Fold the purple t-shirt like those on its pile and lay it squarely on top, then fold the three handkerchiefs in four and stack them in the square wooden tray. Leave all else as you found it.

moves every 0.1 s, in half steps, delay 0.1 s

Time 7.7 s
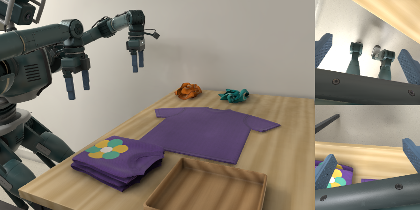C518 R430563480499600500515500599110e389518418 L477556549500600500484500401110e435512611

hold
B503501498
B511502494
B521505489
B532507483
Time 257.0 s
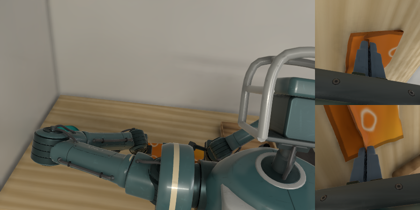C534 R563711462497585553507447585002e625619436 L502711466512585552507447584002e441635394

R500508494 L501508496502500501500
R499510491503500499500 L501510496504500500500
R499510491504500500500 L501508496504500500500
R499510491 L500508496
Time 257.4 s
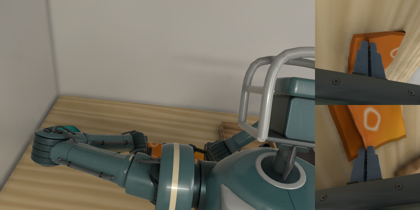C534 R563713460498583555507445583002e623621436 L503712465512583554507445583002e441636394

R498510493 L500508496503500499500
R500506496502500501500 L501506498
L500502500502500501500
hold
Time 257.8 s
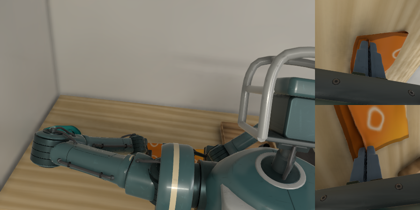C534 R563715459498583556507444583002e623622436 L503714465512583555507444583002e441636394

L500500500
R500500500500500500510 L500500500500500500510
R500500500500500500507 L500500500500500500507
hold
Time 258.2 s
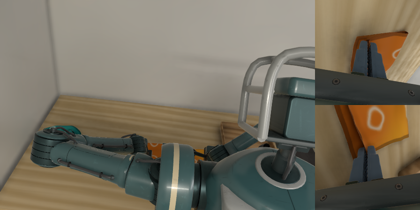C534 R563715459498583556507444583008e623622436 L503714465512583555507444583008e441636394

hold
R500500500500500500508 L500500500500500500508
hold
hold
hold
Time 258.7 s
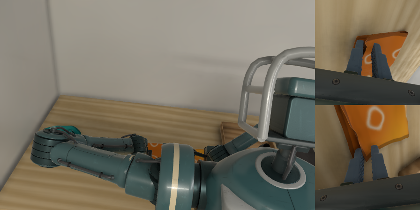C534 R563715459498583556507444583016e623622436 L503714465512583555507444583016e441636394

hold
R498498495 L500500496
R499498487 L498498489
R497496480500500500503 L496496482500500500503
R494494475 L498494478
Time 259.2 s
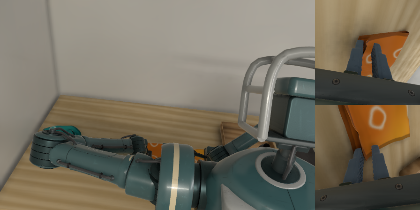C534 R563714457498583556507444583016e622622436 L502713462512583555507444583016e440636392

R495490473 L498492476
R496488475500500500503 L498490478500500500503
R496484482 L496486482
R497478486500500500504 L497480484500500500504
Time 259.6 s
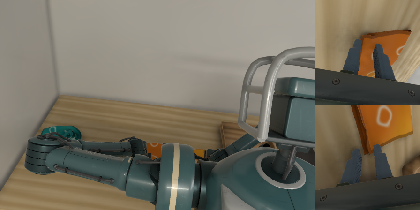C534 R562712452497583556507444583022e621620436 L502711458512583555507444583022e439636387

R498468489 L497472486
R497460490500500500505 L499464487500500500505
R495454492 L498456489
R496452494e502464490 L497456490
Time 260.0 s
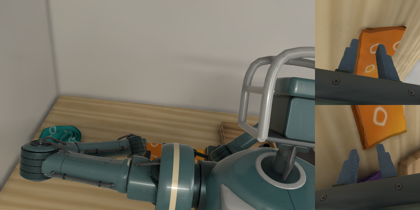C534 R561705450497583556507444583031e622616435 L501705455512583555507444582031e438636382

R497468497 L498470495
hold
hold
hold
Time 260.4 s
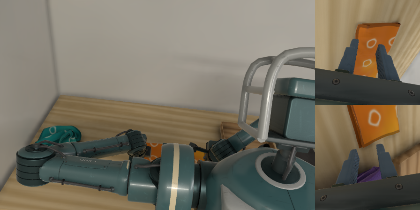C534 R561699449497583556507444583031e623611434 L501700454512583555507444583031e437635378

R500498500497504501500 L499496502498514506500
R500498500494506504500 L498490506493528512500
R499498502493506506500 L497488508493532514500
R499498502495506507500 L500488506493534514503
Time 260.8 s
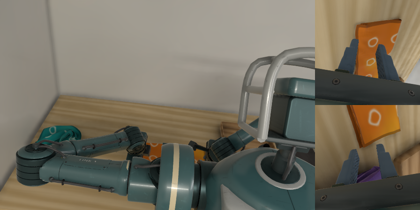C534 R561699449497584553511447584031e624612434 L500698455514585550524448582031e437635379

R500498500495506507500 L499490504494534517500
R501498498493504506500 L498490506494534517500
R500498500493504506500 L500490506493532514500
R499498502493506506500 L499490508493532514500
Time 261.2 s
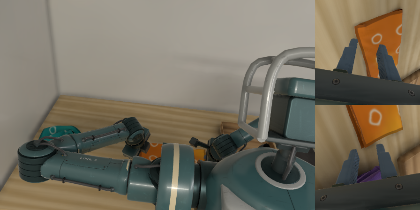C534 R561699449495586550517451586031e627612435 L500696456516589542549456575034e438634382

R497498501493506506500 L499492508494534515500
R498498499493506506503 L500492506494534515500
R500498500493506506500 L500490506494534517503
R500498500493506506500 L500490506492532516500
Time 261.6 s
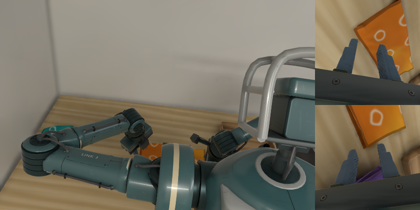C534 R560698449494589546523456587034e629613435 L500694458515593534571466561034e439633386

R497498501493504506500e504502500 L499492508493532514500e509486529
R497500501495504507500 L499494508494534515500
R499498502495506507500 L499494508494534515500
R498500499493506506500 L502494507492534516500
